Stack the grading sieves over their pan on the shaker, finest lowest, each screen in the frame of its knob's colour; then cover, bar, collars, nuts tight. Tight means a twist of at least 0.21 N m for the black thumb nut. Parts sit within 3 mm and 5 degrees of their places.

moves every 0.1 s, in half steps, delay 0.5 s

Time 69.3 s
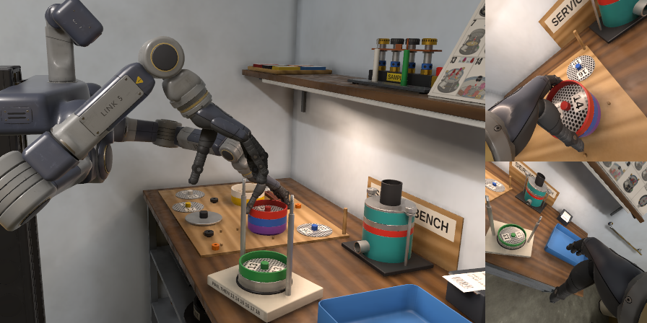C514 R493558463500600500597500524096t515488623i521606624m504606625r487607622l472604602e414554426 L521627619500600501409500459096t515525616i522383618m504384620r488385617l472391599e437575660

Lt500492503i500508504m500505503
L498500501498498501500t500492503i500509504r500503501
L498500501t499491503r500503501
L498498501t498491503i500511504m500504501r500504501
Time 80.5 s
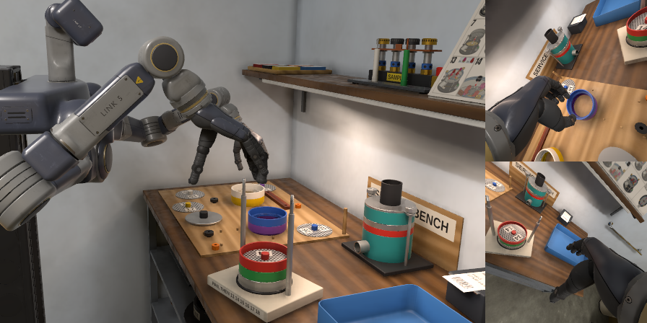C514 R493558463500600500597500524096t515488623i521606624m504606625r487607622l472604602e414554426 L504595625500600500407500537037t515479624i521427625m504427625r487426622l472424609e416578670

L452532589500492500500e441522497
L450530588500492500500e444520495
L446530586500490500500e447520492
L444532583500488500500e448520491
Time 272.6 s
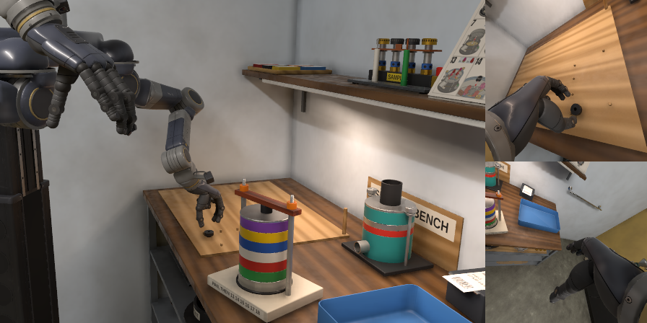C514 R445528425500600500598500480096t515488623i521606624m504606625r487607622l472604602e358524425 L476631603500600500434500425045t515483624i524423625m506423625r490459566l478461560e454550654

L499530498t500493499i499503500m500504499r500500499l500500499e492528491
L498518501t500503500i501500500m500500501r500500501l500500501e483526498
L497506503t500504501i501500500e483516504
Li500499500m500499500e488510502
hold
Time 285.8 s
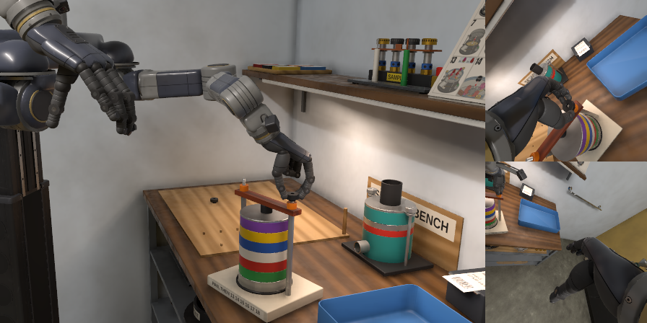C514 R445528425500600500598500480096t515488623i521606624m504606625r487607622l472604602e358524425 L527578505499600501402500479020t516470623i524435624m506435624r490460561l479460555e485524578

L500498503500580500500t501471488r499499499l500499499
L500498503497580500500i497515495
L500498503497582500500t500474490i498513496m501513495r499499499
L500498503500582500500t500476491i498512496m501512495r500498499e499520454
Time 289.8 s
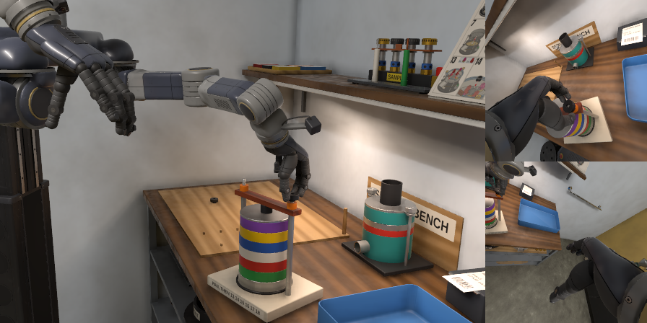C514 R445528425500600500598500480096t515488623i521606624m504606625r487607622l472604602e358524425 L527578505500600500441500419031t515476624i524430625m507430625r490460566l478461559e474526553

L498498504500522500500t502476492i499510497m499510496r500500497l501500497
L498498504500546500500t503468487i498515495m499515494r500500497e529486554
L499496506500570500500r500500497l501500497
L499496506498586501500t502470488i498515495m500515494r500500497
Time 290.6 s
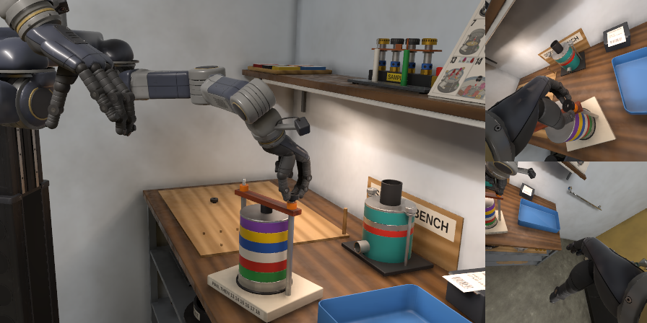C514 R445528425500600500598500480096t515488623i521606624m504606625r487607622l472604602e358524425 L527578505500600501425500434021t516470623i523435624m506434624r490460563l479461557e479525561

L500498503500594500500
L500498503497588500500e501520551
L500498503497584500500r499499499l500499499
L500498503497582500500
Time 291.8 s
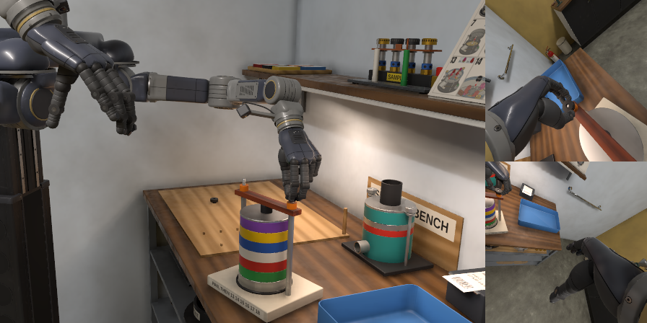C514 R445528425500600500598500480096t515488623i521606624m504606625r487607622l472604602e358524425 L527578506500600501485499599020t516471624i523435625m507435624r490458556l478459551e487536597

Lt500469487
hold
hold
L498498501500494500500t500479493i499509497m499509497
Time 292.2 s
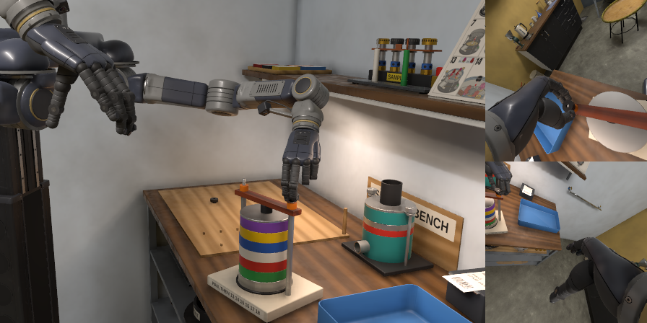C514 R445528425500600500598500480096t515488623i521606624m504606625r487607622l472604602e358524425 L527578506500600500531500595020t517470624i523435625m507435624r490457556l478459551e486536584

L498498501500486500500t500495499i500502499m500502499e505498522
L498498501502464499500t501501500i500499500m500499500
L498498501502442499500t501502500i500497500m500498500
L498498501500430500500t501502500i499496500m500497500
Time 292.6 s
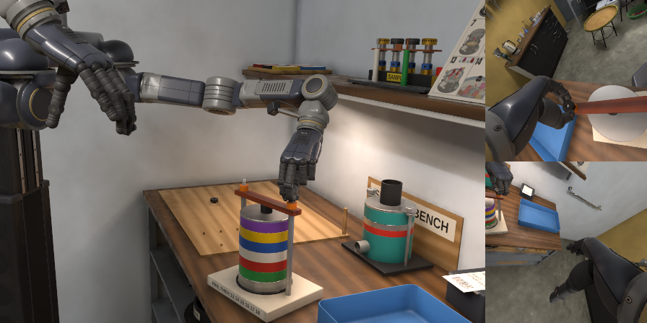C514 R445528425500600500598500480096t515488623i521606624m504606625r487607622l472604602e358524425 L527578506500600499545500589020t516470624i523435625m507435624r490457556l478459551e485534578

L497498503500424500500t501502500e502492568
L497498503500420500500m500499500
L497498503500418500500t500502500i501500500r500501502l500501501
L496498501500418500500t499502500r500502504l500501503
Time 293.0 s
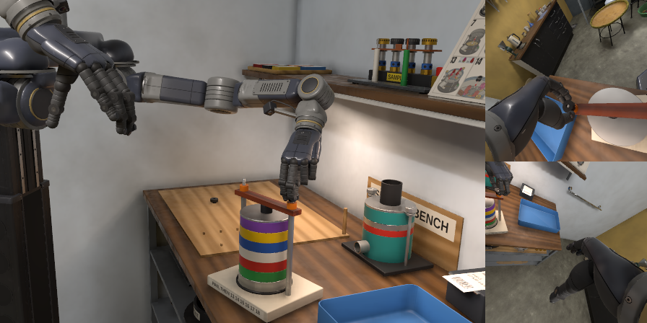C514 R445528425500600500598500480096t515488623i521606624m504606625r487607622l472604602e358524425 L527578506500600500532500595023t516473624i524434625m507434625r490457556l478459551e486535585

L496498501498418501500m500499500r500501503
L497498503498418501500i500499500r500501506l501501505
L498498501500416500500i500499501m500499501r500501505
L498498501500410500500r500501505l500500503
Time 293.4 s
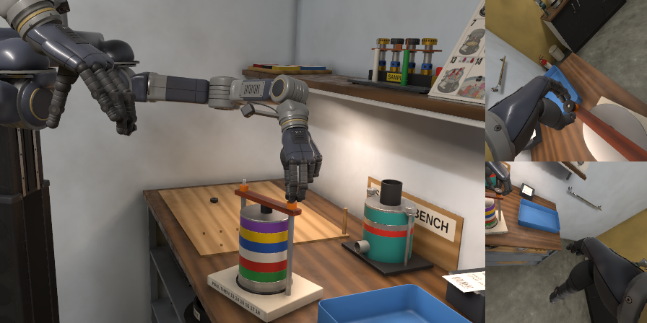C514 R445528425500600500598500480096t515488623i521606624m504606625r487607622l472604602e358524425 L527578506500600501476499597029t517475624i523431625m507431625r490457556l478459551e487534599

L498498501499404498500t499500500r500500502l500500502e495482421
L500498503500402500500r500500502l500500502
L498498501500404500500e481492399
L497502503500404500500
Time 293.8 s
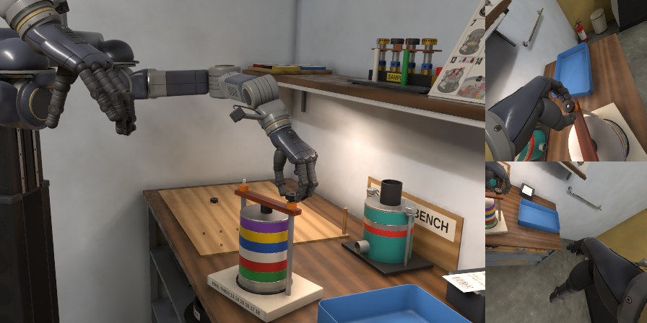C514 R445528425500600500598500480096t515488623i521606624m504606625r487607622l472604602e358524425 L527578506500600501424499565031t516477624i524431625m507430625r490459560l478460554e487525599

L497498503500408500500l501500501
L497500503501418502500
L497500503501428502500
L495500504500444500500
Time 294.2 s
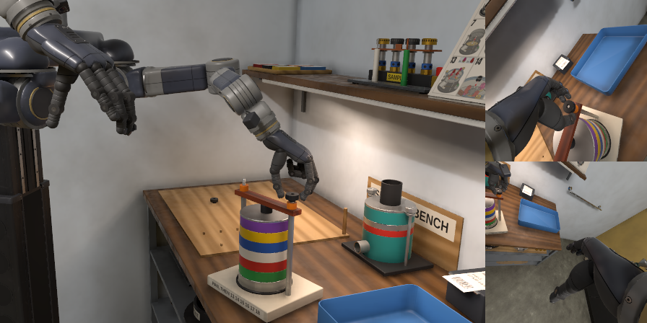C514 R445528425500600500598500480096t515488623i521606624m504606625r487607622l472604602e358524425 L527578505500600500400500501032t515477624i524430626m507430626r490460565l478461558e486521584

L495500504500472500500
hold
hold
hold
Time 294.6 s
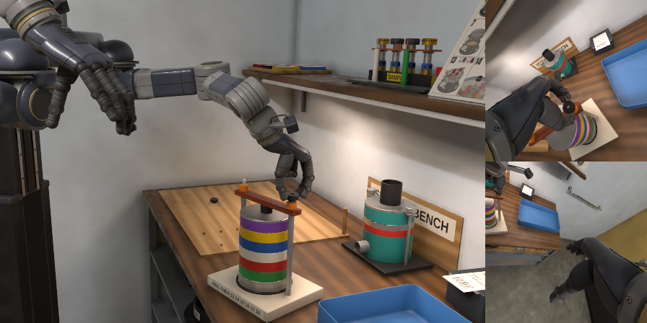C514 R445528425500600500598500480096t515488623i521606624m504606625r487607622l472604602e358524425 L527578505500600500422500437032t515477624i524430626m507430626r490460566l479461559e480524563

L498500504500504500500t500495501i500506500m500506500
L497500503500508500500t500490501
L497498503500512500500t500494500i500507499m500506499
L498498504500522500500t500499499i500503499m500502499e516490526
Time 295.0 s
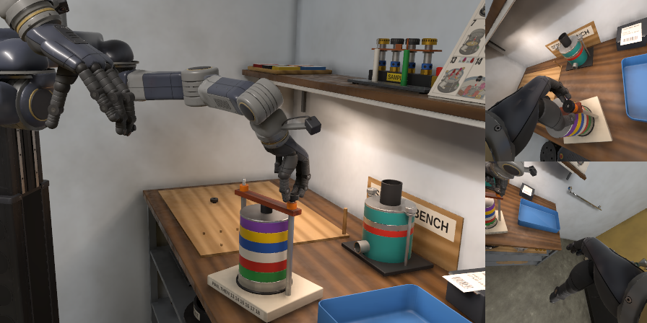C514 R445528425500600500598500480096t515488623i521606624m504606625r487607622l472604602e358524425 L527578505500600500441500419032t515477624i524430626m507430626r490460566l479461560e474526553

L498498504500548500500t501487496i499509498m499508497r500500499l500500499
L497498503499570498500t502473490i498514495m499513494r500500497l500500497
L498498504497584500500t504465485i497518493m499517492e538484596
L498498504498596501500t503468487i497516494m500515494r500500497l501500497
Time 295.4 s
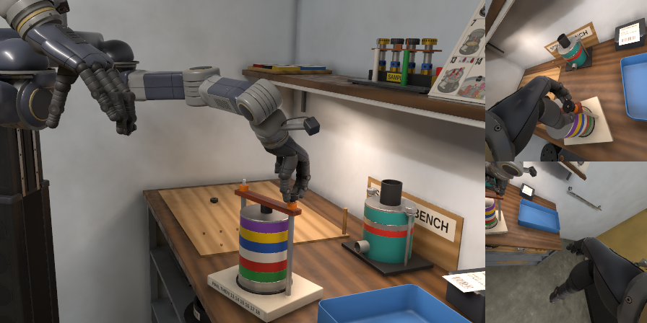C514 R445528425500600500598500480096t515488623i521606624m504606625r487607622l472604602e358524425 L527578505500600500438500422024t515472625i524433626m507433626r490460566l479461560e475525555

L498496504500604500500t502474491i498512496m500511496r500500497e524492605
L498496504500606500500t501471489i498515495m500512495r500500497l500500498
L498498504500602500500t502468486i497517494m500514493r500500497l500500498e508512589
L498498504498594501500t502467486m500515493r500500497l500500498e503512570
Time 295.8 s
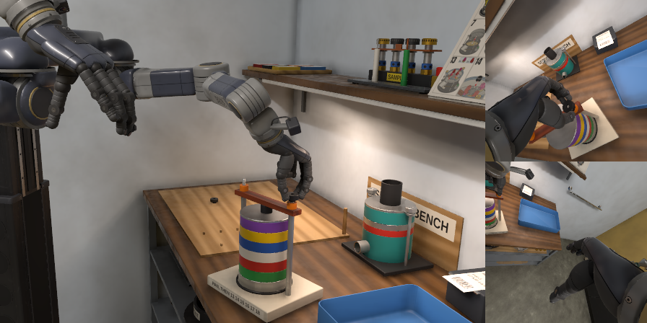C514 R445528425500600500598500480096t515488623i521606624m504606625r487607622l472604602e358524425 L527578505500600500412500453020t515471624i524436625m506436625r490460564l479461558e483522572

L498496504498588501500i497518494l500499498
L500496503498584501500t501468486r500499498l500499498e500534534
L500496503497580500500
L500496503497580500500
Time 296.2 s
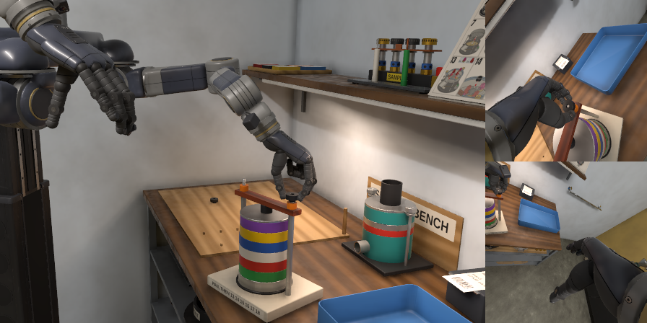C514 R445528425500600500598500480096t515488623i521606624m504606625r487607622l472604602e358524425 L527578506500600501404500529020t516471624i525436625m506436625r490460561l479460555e487522594

L500496503500580500500t501469487i496517494r499499499l500499499
L498496501500582500500t501470488i496516494m500514494e501524450
L498498501500578500500t501469487i496517494m499515494r499499499
L500498503500570500500r500499499
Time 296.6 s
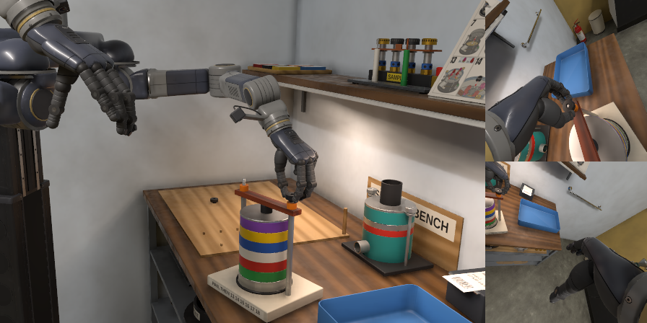C514 R445528425500600500598500480096t515488623i521606624m504606625r487607622l472604602e358524425 L527578506500600501443499582020t516470624i525436625m506436625r491459558l479459552e487529602

L498498504500564500500t500470487m500514494r500498499
L500498503500556500500
L498498501500532500500
L497496503
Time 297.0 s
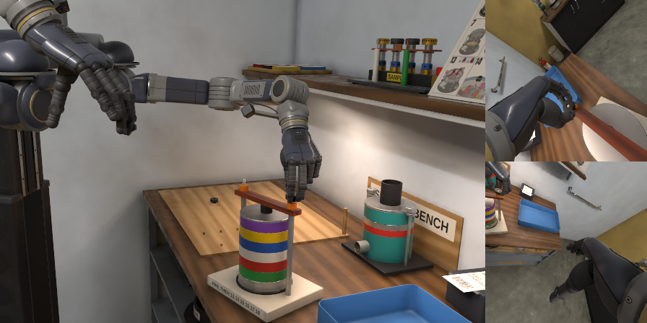C514 R445528425500600500598500480096t515488623i521606624m504606625r487607622l472604602e358524425 L527578506500600500493500600020t516470624i524435625m506436625r490459557l478459551e487535597

hold
Lt500470488
Lt499481494i499510497m500508497
L498498504502494499500t500496499i500503499m500502499
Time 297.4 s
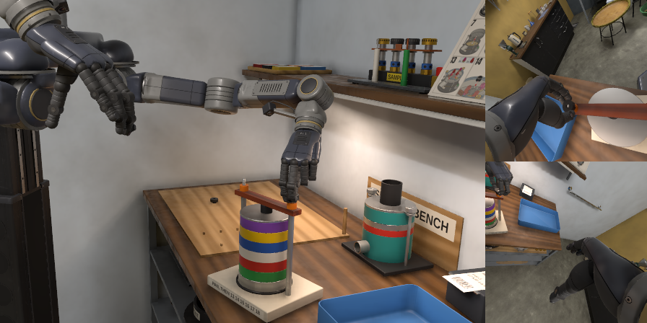C514 R445528425500600500598500480096t515488623i521606624m504606625r487607622l472604602e358524425 L527578506500600499540500591020t516471624i524435626m506436625r490457556l478458551e486534580

L498498504500482500500t500501500i500499500m500499500
L498498504500460500500t500502500i499498500m500498500e510508556
L498498504500440500500t500503500i499496500m500497500
L495498504500430500500t500505500i499495500m500495500r500501501l500500501
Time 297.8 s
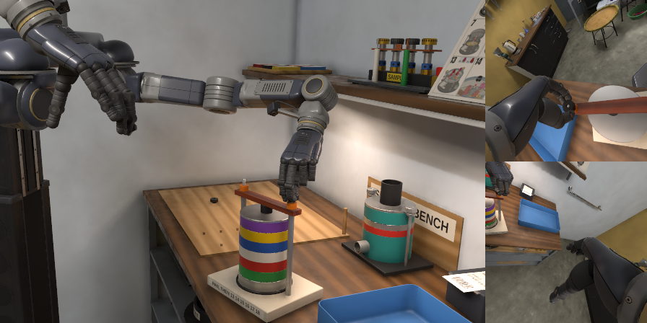C514 R445528425500600500598500480096t515488623i521606624m504606625r487607622l472604602e358524425 L527578505500600499544501590020t516471624i524435626m506436625r490457556l478458551e485534579

L495498504500424500500t500504500m500497500r500502503l500500503e502488563
L496498501498420501500t500502500i500499500r500503504l500501503
L496498501498420501500r500501506l501502505
L496498501500422500500t500499500r500501504e499448511
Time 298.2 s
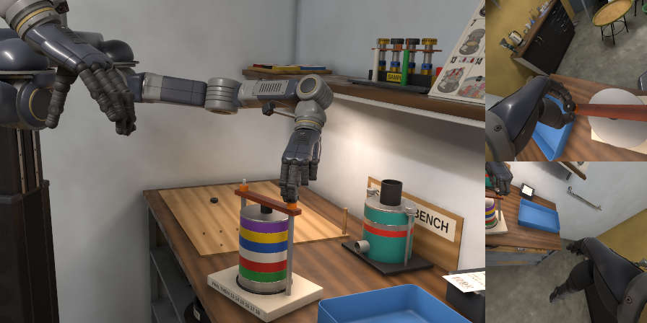C514 R445528425500600500598500480096t515488623i521606624m504606625r487607622l472604602e358524425 L528578506501600500523499597025t515474624i524433626m507434625r490457556l478458551e487535590

L497498503500420500500l500500503e499454493
L498498501498418501500r500500502l500500502
L498498501498414501500r500500502
L498498501500410500500r500500502
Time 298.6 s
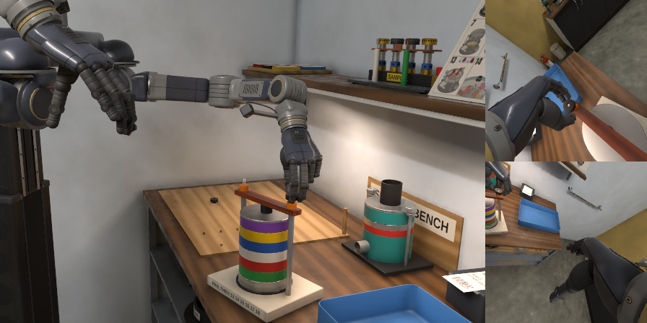C514 R445528425500600500598500480096t515488623i521606624m504606625r487607622l472604602e358524425 L527578506500600501466499594033t515478624i523429626m507430625r490459560l478459554e487531601

L497498500500406500500r500500502l501500501e494482417
L498500501500404500500
L498498501502402499500l500501501e480496400
L497500503500402500500
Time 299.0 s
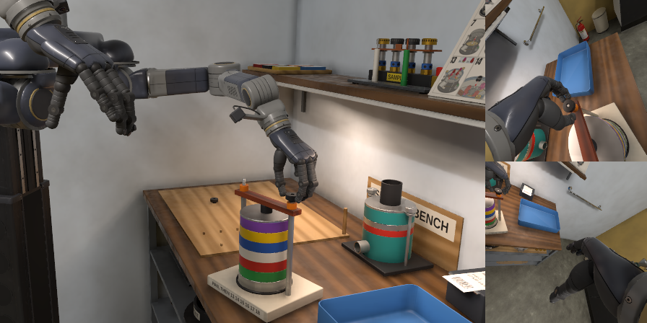C514 R445528425500600500598500480096t515488623i521606624m504606625r487607622l472604602e358524425 L527578506500600501423499564032t515477624i523429626m507430625r490460563l478460558e487524599

L497498503500408500500
L495500504501420502500
L497500503501430502500
L497500503500448500500
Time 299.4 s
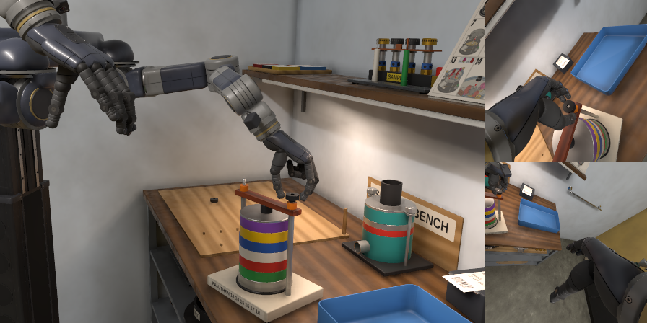C514 R445528425500600500598500480096t515488623i521606624m504606625r487607622l472604602e358524425 L527578505500600500400500499032t515477624i523429626m507430625r490460566l479460559e486520584

L495500504500474500500
hold
hold
hold
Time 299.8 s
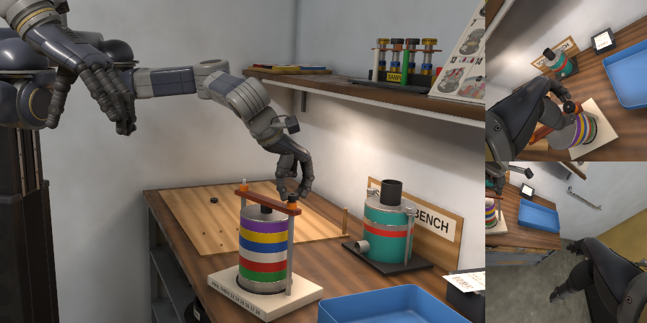C514 R445528425500600500598500480096t515488623i521606624m504606625r487607622l472604602e358524425 L527578505500600500423500436032t515477624i523429626m507430625r490460566l478461560e479523562

hold
L497500503500504500500t500497500i500504500m500504500
L497500503500508500500t500490500i500506500m500505500
L498498504500514500500t500495500i500506500m500505500e509488514
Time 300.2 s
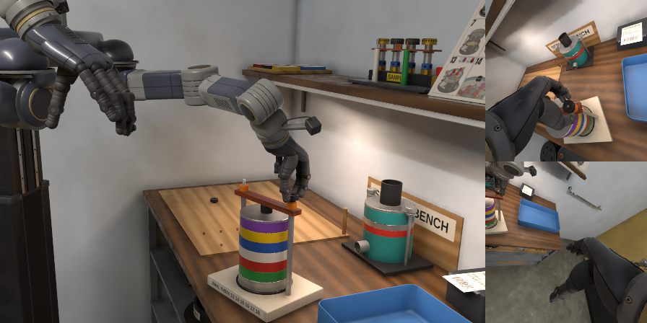C514 R445528425500600500598500480096t515488623i521606624m504606625r487607622l472604602e358524425 L527578505499600500441500419032t515477624i523429626m507430625r490460566l478461560e474525553

L498498504499522498500t500501500i500506500m500501500
L498498504499546498500t500493498i500504499m500504498
L498498504500570500500t501478493i499509497m499509496r500500498l501499498
L498498504500584500500t502468488i498513495m499514494r500500497
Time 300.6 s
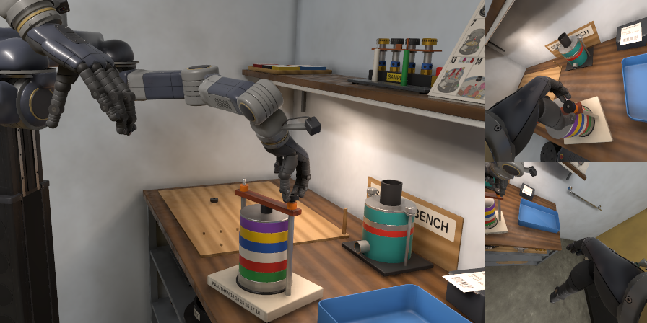C514 R445528425500600500598500480096t515488623i521606624m504606625r487607622l472604602e358524425 L527578505499600500440500420030t515476624i524430626m507431625r490460566l478461560e474525553

L498498504498596501500t502468487i498514495m499514494r500500497l501499497e531486601
L498496504498604501500t502466485i498515494m500515493r500500497
L499496506500606500500r500500497l500500498e517502603
L499498506500604500500i497516494m500516493r500500497l500500498
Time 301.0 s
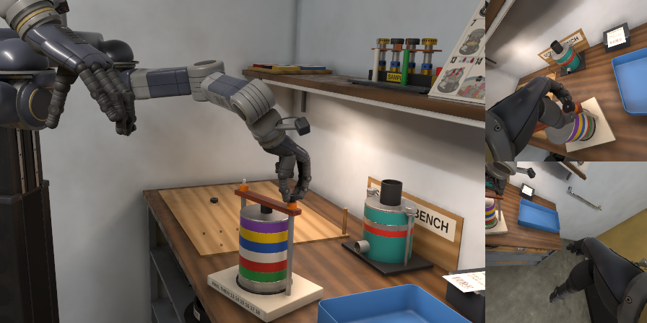C514 R445528425500600500598500480096t515488623i521606624m504606625r487607622l472604602e358524425 L527578505500600500425500434023t516473625i524436626m506434625r490460566l478461560e479522561

L500496503498596501500m499516493r500500497l500500498e503510573
L500496503497588500500
L500496503497582500500t501468486r500499497l500499498
L501496504498580501500
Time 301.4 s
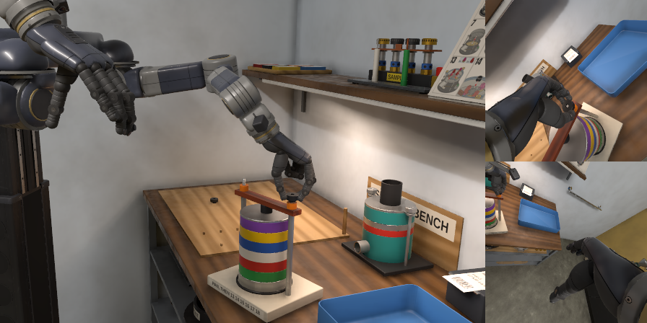C514 R445528425500600500598500480096t515488623i521606624m504606625r487607622l472604602e358524425 L527579505500600501400500510019t517470624i524436625m506435625r490460562l479460556e486520589

L501496504500580500500e500544497
L500496503499580498500r500499499l500499498
L500496503499582498500
L501496502500578500500
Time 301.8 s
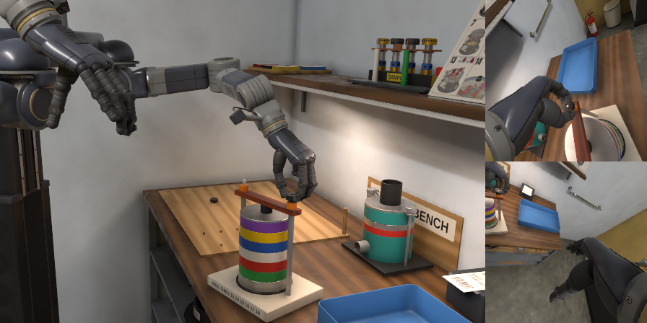C514 R445528425500600500598500480096t515488623i521606624m504606625r487607622l472604602e358524425 L527579505500600501426499567019t517470624i524436625m507435625r490460559l479460554e487523600

L501498502500570500500r499499499
L501498502500564500500
L500496503500556500500
L498496501500532500500
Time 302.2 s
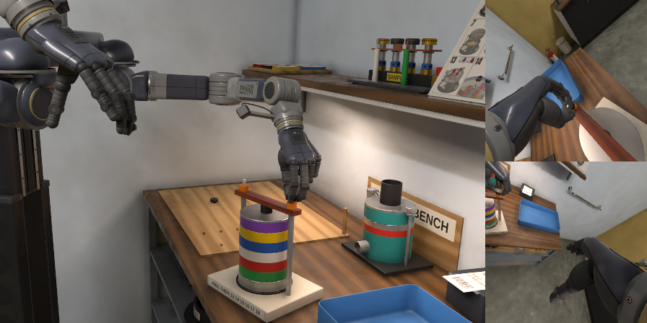C514 R445528425500600500598500480096t515488623i521606624m504606625r487607622l472604602e358524425 L527579506500600501485500599019t517470624i524436625m506435625r490459557l478459552e487535597

hold
hold
Lt499468485r500499500
Lt499478492i498511497m499511496
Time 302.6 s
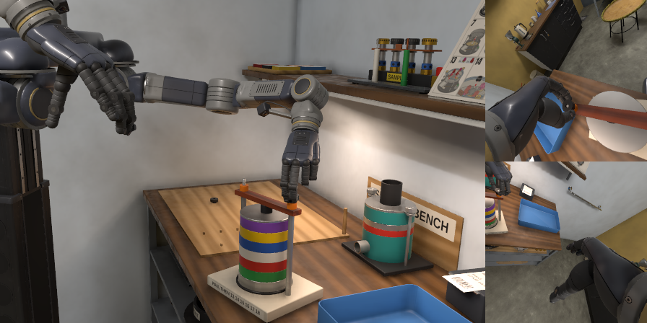C514 R445528425500600500598500480096t515488623i521606624m504606625r487607622l472604602e358524425 L527579506500600500536500593019t517470624i524436625m506435625r490458556l478458551e486534581

L498496501502494499500t500495498i500502499m500503499r500500499
L498496501502482499500t500501500i500499500m500499500r500501500e506500526
L500498503500458500500t500502500i500498500m500498500
L500498503500438500500t500502500i500496500m500496500e510508578
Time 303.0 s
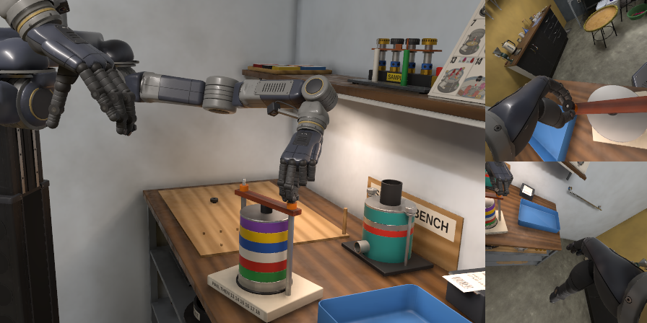C514 R445528425500600500598500480096t515488623i521606624m504606625r487607622l472604602e358524425 L527579506500600499544500590019t517470624i524436625m506435625r490458556l478458551e485534578

L498498504500430500500t500504500i500495500m500495500r500500501l500500501
L495498504500424500500t499504500i499496500m500497500r500501504l500501504e501486567
L494498502500418500500i500499500m500499500r500501503l500501503
L496498501500420500500t499501500r500501506l501502505
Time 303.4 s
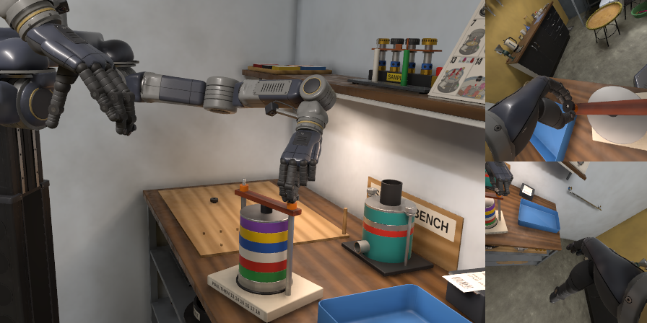C514 R445528425500600500598500480096t515488623i521606624m504606625r487607622l472604602e358524425 L527578505501600500535500594024t517473624i524435625m506434625r490458556l478458551e486535586

L497498500498422501500t499500500l500500503e499450506
L498500501498422501500r500500504l500500503e499464493
L497498503500418500500r500500502e501498476
L497498503500414500500r500500502l501500501
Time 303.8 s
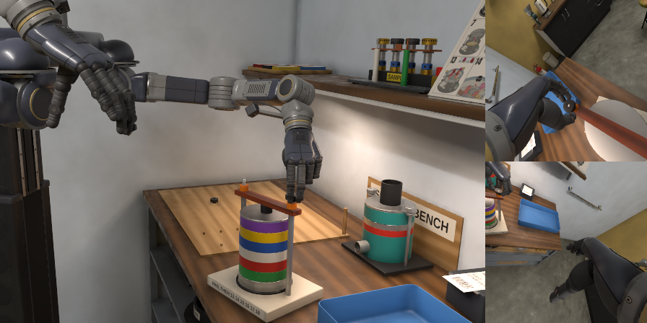C514 R445528425500600500598500480096t515488623i521606624m504606625r487607622l472604602e358524425 L527578506501600501488500599032t517476624i524430625m506429625r490458558l478459552e487534598

L498498501500408500500r500500502l501500501
L497498500500406500500
L497498500500404500500l500501501
L498498501500402500500e481494399
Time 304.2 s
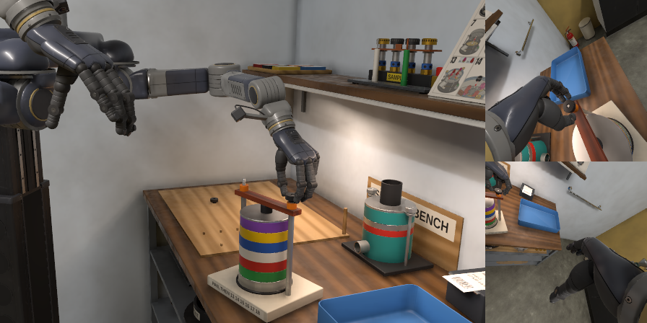C514 R445528425500600500598500480096t515488623i521606624m504606625r487607622l472604602e358524425 L527579506500600501434499575033t515477624i524430625m506429625r490459563l478460557e487525601

L497502503500402500500
L497500503500408500500e465500394
L495500504501422502500l501500501
L498496504500432500500
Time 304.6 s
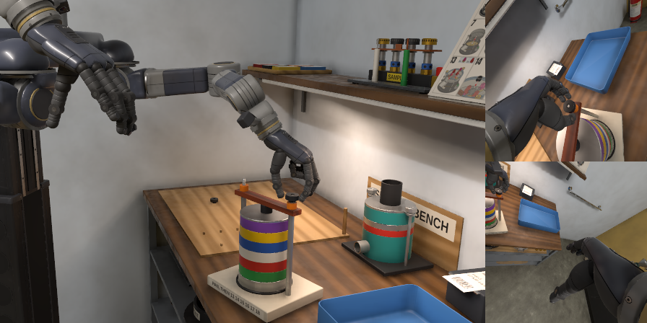C514 R445528425500600500598500480096t515488623i521606624m504606625r487607622l472604602e358524425 L527578506500600500402500517033t515477624i524430625m506429625r490459566l479460558e487524589

L498500504500446500500
L495500504502472499500
hold
hold
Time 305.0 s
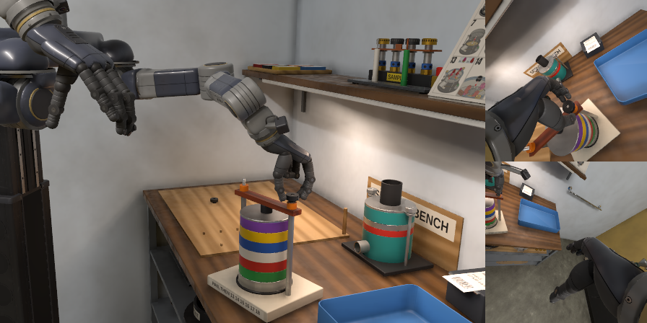C514 R445528425500600500598500480096t515488623i521606624m504606625r487607622l472604602e358524425 L527579505500600500415500448033t515477624i524430625m506429625r490460566l478461559e482523567

hold
hold
L498500501498504501500t500493500i500505500m500507500
L498500501498508501500t500489500m500510500
